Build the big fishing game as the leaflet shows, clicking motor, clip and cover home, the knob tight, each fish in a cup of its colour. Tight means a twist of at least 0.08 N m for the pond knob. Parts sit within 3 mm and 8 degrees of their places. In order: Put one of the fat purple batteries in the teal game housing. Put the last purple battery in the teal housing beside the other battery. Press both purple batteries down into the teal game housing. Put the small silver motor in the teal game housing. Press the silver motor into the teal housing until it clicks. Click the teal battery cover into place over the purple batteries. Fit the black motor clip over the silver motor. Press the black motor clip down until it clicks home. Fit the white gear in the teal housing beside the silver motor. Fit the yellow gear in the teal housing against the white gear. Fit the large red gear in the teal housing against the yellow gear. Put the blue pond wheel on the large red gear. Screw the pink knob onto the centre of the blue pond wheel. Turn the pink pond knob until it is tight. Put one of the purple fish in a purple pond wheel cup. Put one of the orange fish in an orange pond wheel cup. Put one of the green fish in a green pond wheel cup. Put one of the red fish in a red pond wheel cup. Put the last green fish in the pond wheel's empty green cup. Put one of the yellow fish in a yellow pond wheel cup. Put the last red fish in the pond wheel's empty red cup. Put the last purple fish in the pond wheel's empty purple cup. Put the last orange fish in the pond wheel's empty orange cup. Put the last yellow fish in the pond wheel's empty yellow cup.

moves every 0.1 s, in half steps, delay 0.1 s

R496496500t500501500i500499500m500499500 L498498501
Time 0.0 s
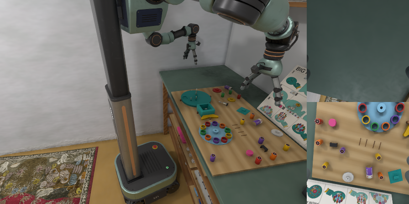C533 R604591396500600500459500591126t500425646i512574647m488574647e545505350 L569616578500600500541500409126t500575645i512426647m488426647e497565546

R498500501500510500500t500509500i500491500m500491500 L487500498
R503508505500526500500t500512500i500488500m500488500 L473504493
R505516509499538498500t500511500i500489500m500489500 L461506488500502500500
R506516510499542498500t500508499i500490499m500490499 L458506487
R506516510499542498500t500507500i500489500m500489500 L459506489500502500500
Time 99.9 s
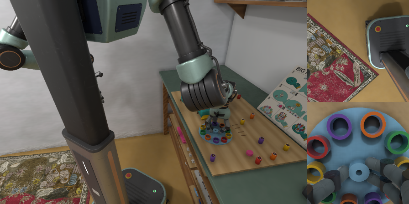C533 R572647404500600500416500554019t500482645i512517646m488518646e530557344 L406628465500600500575500434126t500575645i512426647m488426647e357545407

hold
R500494500
R500476500
R499454505
R496438530500502500500
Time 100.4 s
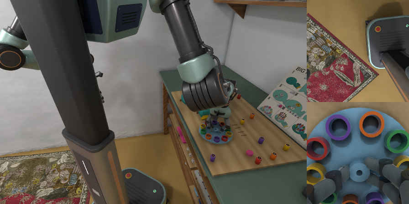C533 R572642405500600500416500554017t500483645i512516646m488518646e532555342 L406628465500600500575500434126t500575645i512426647m488426647e357545407

R494434561500506500500
R493444587500508500500
R490462598500508500500
R489474604500508500500
R490478603500508500500
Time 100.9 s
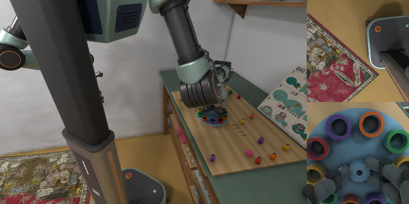C533 R570631426500600501419500559017t500483645i512516646m488518646e529562358 L406628465500600500575500434126t500575645i512426647m488426647e357545407

R490480603500508500500
R489480601500508500500
R489480601500508500500
R491478604499508498500
R490478603499508498500
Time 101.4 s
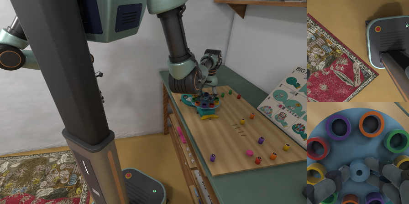C533 R568626453500600500424500565017t500483645i512516646m488518646e524566386 L406628465500600500575500434126t500575645i512426647m488426647e357545407

R489478604500508500500
R488484599500508500500
R492490597502508499500
R493500583502508499500
R493508567502506499500
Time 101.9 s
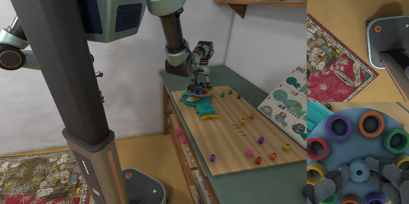C533 R566623477500600500428500570017t500483645i512516646m488518646e524561407 L406628465500600500575500434126t500575645i512426647m488426647e357545407

R494508545502504499500
R497504527
R500500512
hold
hold
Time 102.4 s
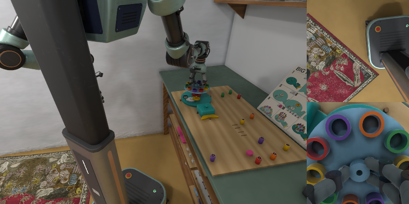C533 R565625486500600500430500571017t500483645i512516646m488518646e525555418 L406628465500600500575500434126t500575645i512426647m488426647e357545407

hold
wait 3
R501496495
hold
hold
R499498498
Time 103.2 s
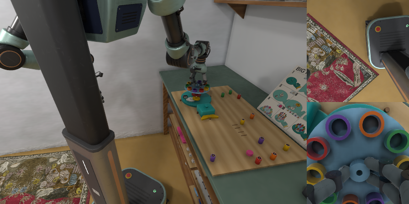C533 R565625486500600500430500571017t500483645i512516646m488518646e525555417 L406628465500600500575500434126t500575645i512426647m488426647e357545407

hold
R499498498501504502500
R499498498500506504500
R499502498500506504500
R499506498501504502500
R499510498
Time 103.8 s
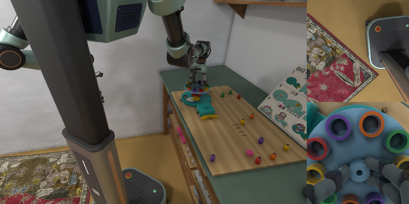C533 R565626486498600500433498574017t500483645i512516646m488518646e526555418 L406628465500600500575500434126t500575645i512426647m488426647e357545407

R499510498
R499510498
R499512498
R499512498
R499512498
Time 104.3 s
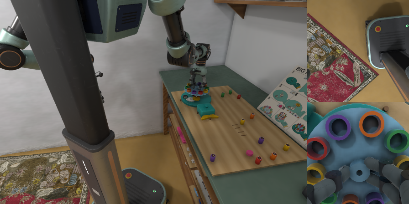C533 R565629486498600501433498574017t500483645i512516646m488518646e526554418 L406628465500600500575500434126t500575645i512426647m488426647e357545407

R499508498
R499504498
hold
hold
R499508498
